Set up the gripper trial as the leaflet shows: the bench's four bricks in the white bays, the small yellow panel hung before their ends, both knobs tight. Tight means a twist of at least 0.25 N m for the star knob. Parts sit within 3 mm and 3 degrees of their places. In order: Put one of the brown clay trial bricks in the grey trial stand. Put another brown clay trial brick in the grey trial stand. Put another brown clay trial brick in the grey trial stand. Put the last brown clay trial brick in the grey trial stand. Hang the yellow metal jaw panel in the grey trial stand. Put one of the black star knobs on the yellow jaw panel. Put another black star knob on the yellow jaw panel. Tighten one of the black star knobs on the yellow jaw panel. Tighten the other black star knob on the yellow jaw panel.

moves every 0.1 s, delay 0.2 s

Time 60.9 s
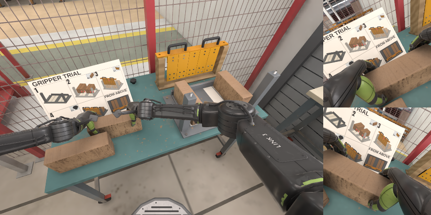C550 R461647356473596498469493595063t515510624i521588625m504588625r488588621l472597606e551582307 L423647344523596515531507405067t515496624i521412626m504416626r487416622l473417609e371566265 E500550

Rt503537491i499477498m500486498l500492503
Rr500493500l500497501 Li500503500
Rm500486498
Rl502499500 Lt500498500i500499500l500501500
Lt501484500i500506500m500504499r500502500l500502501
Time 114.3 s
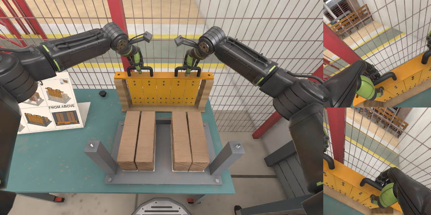C550 R528600391483598500502500600027t515524624i521566625m504566625r488566621l472570609e583564306 L475600392518598499498499400026t515475624i521434625m504434625r488434622l473428609e415548309 E500550

Rt500504500i500495500m500495500r500495500l500495500 Lt500495500i500501500m500505500r500506500l500505500
Rt500504500i500495500m500495500r500495500l500494500 Lt500495500i500499500m500501500r500501499l500506500
Rt499505500i500495500m499495500r500495500l500500499 Lt500495500l500506500
R500497497t499505500i500500499m499495500r500495500l500501500 Lt500495500l500506500
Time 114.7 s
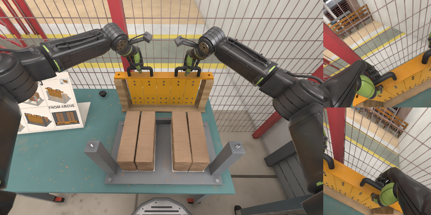C550 R528600391483598500502500600016t516529624i521560625m505560625r488560621l472564610e583564306 L475600392518598499498500400016t515470624i521438626m504439626r487440622l472434609e415548309 E500550

R500497496t500505500i500500499m500495500r500495500 Lt499495500l500501500
Rt500505500m500495500r500496500 L500498498t500494498i500504499m500502499l501502499
Rt500505500i500499500r500500499 Lt502481492i499511496m500506497r500502499l501503499
Rt500505500i500499500m500499499r500500499 Lt504470485i499517494m500510496r500504499
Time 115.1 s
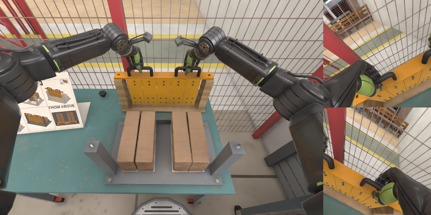C550 R528600390483598500502500600007t515534624i521559625m504553626r487555622l472564610e584564305 L475600391518598499498499400013t515466625i521437626m504439626r487439621l472439610e414548308 E500550

Rt500505500 Lt504466483i499518493m500510496
Rt500501499m500498499l500498499 Lr501504499
Rt501508497i499494498m500495499r500499500 Lr501504499
Rt502519491i499487495m501492497r501497499l500497499
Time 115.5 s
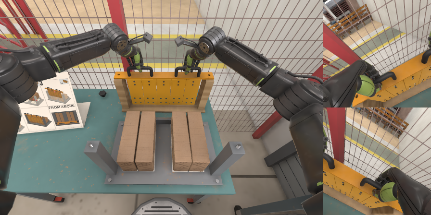C550 R528600390483598500502501600001t515540624i521560626m504552625r487555622l472564610e584564305 L475600391518598499498499400007t515463624i521440625m504441625r487440621l472439609e415548308 E500550

Rt504529484i499482492m501490494r501496498
Rt504529484i499482492m501490494r501495498
Rt504527485i499483493r500497499l501497500
Rt504525486m502492496
